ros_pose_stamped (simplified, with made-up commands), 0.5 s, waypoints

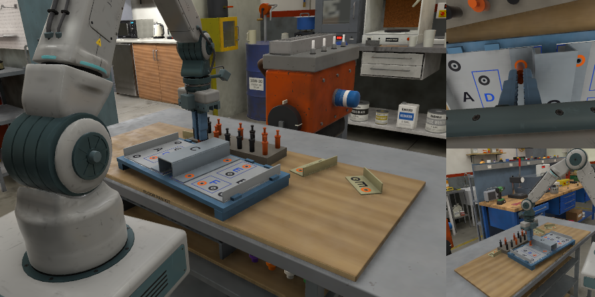R 516 44 955, 0 0 -100, -33 -94 0, 8. Camera -271 -437 1254, 83 44 -35, 45 -89 -5
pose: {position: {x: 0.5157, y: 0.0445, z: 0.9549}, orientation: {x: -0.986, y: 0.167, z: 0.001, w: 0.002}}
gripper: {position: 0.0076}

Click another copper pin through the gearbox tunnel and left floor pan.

pose: {position: {x: 0.5158, y: 0.0445, z: 0.9548}, orientation: {x: -0.986, y: 0.167, z: 0.002, w: 0.002}}
gripper: {position: 0.0226}
